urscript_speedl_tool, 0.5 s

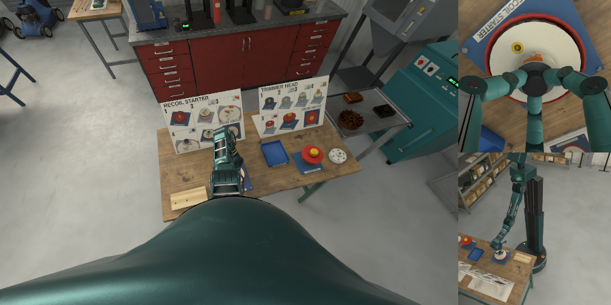R 17 832 391, 0 100 1, -62 0 79, 22, tips 0 -18 152, 17 10 152, -17 10 151. Base. Camera 917, 0 86 52, 100 0 0

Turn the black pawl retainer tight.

speedl(in_tool([-0.001, 0.001, 0.001, 0.00, 0.00, 2.02]), a=5)
rq_move(213)
set_thumb([0.000, 0.000, 0.000])
set_index([0.000, 0.000, 0.000])
set_middle([0.000, 0.000, 0.000])
set_base([0.000, 0.000, 0.000])
